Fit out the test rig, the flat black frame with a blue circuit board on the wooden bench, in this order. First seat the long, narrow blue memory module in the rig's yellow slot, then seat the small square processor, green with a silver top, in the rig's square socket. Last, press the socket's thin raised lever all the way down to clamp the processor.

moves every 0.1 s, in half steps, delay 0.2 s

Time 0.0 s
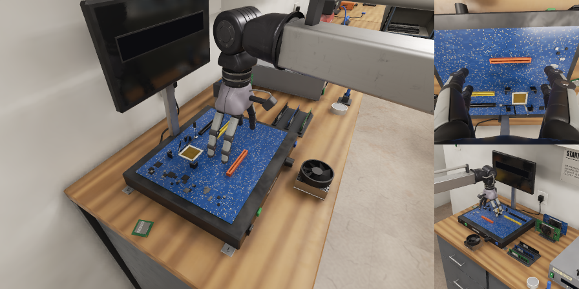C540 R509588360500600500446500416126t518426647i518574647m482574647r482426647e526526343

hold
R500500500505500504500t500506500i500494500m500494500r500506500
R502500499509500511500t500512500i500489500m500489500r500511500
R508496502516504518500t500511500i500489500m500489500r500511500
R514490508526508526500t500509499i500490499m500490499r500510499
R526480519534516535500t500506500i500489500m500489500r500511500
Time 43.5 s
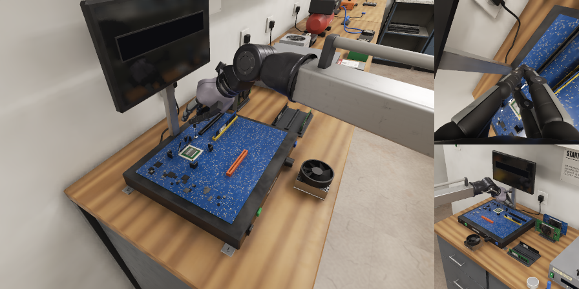C540 R482584385440570538579558519000t519524643i518533657m482509655r482489655e535541343

Rt485477502i500481457m500504459r500496459
Ri500489461m500505467r500495466
Rt496491500i500501479r500497484
Rt498496500i500504493m500504495r500496497
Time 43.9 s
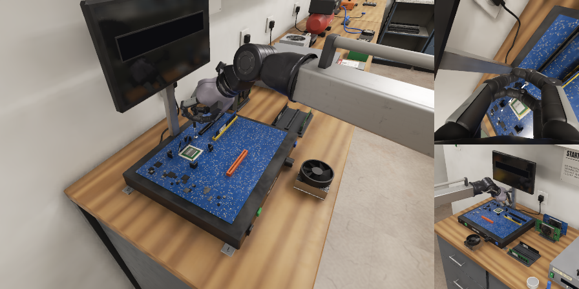C540 R482584385440570538579558519000t503505645i518509622m482506620r482492620e535541343

Rt498499500i500502497m500502498r500498497
R500502500t499500501r500499497
R495512503496500493500i500500499
R492522505493500488500t500498502
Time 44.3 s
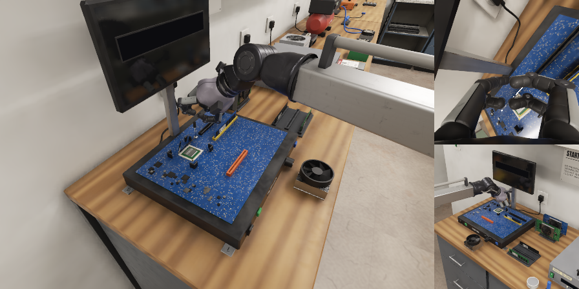C540 R482585385440570538580558519000t500499646i518512609m482511609r482489609e535541343

R490526506490500485500t500499501i500499500
R495526503489500483500t500501500
R503520498490500485500
R512514493494500490500
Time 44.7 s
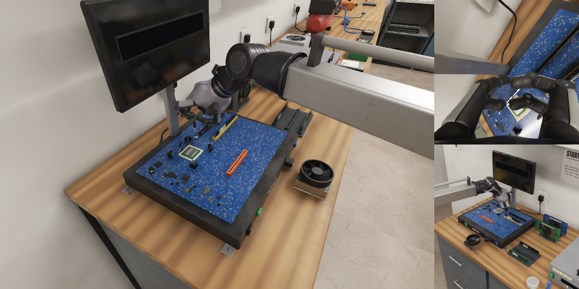C540 R480589386446577534584551516000t500498647i518512609m482511609r482489608e530542347

R521506484497500495500
R529504482
R529504482498500497500
R527506483497500495500
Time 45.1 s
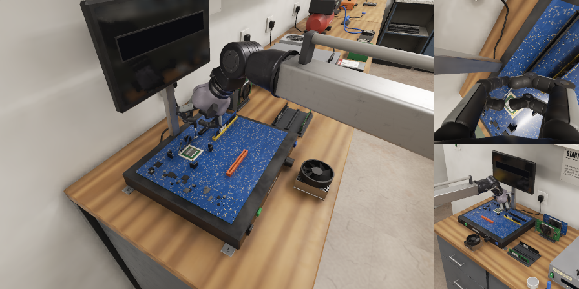C540 R484592383452582531587546514000t500500647i518512609m482511609r482489608e531541345

R524510485496500493500
R522514486494500490500t500501500
R517514489493500488500
R514514491493500488500
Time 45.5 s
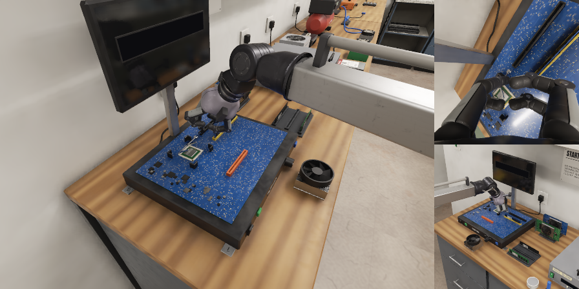C540 R489593380455585529589543513000t500500647i518512609m482511609r482489608e534542344

R510514494493500488500
R507512496493500488500
R503508498495500492500
R503506498496500493500
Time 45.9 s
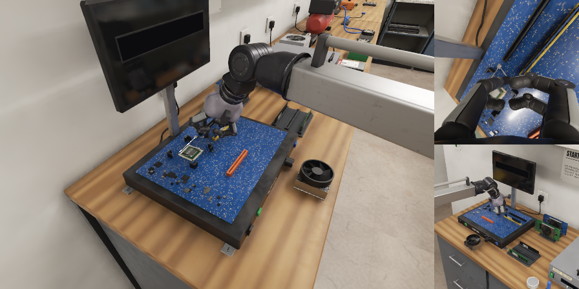C540 R492597378463590524593536510000t500500647i518512609m482511609r482489608e532541345

R503506498497500495500
R500504500498500497500
hold
hold
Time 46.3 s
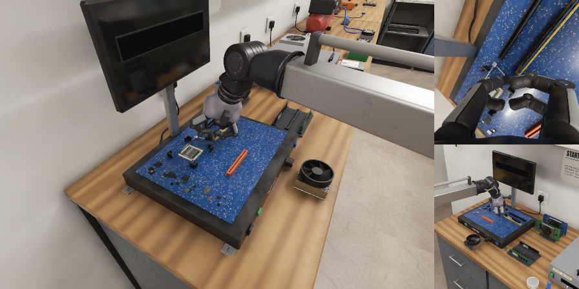C540 R493598377467592521594532509000t500500647i518512609m482511609r482489608e530541346

R500498500
R500486500t500499500e500484500
R500466500e502468499
R500450500e503456498
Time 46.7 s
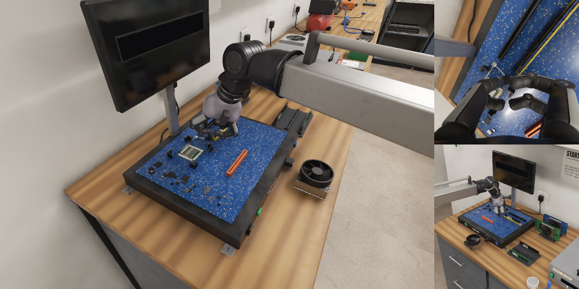C540 R493597377467592521594531509000t500500647i518512609m482511609r482489608e530540346

R500444500e505454497
R500446500t500501500e505454497
R500450500e500456500
R500464500e495462503
